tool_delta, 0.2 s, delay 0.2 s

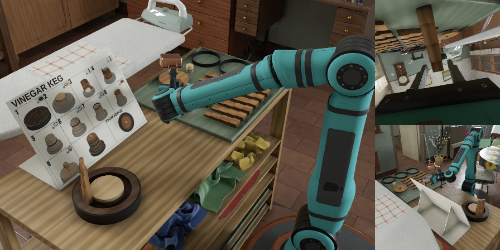R -28 807 1309, 14 28 95, -99 0 14, 48. Camera 938, 0 60 80, 100 0 0

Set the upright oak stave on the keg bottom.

R499499501472528463500
